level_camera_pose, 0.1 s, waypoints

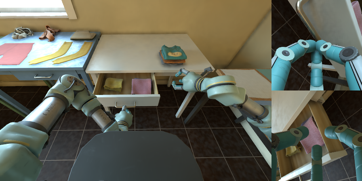R 228 405 430, -24 57 78, 16 82 -55, 28, tips 0 -22 147, 19 11 147, -19 11 147. L -62 562 336, 1 51 86, -1 -86 51, 0, tips 0 6 147, 6 -5 148, -8 -4 147. Base. Head 0 49. Camera 1294, 0 75 66, 100 0 0
R557601358476557578516582445028t500500500i500500500m500500500 L484640334501551586499414551000t500500500i500500500m500500500 B500500500 E500500

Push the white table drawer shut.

R557601357476558578517582445028i501500500m499500500 L484642334501551586500414551000t500495498i494504496m504503497 B500499500 E499500
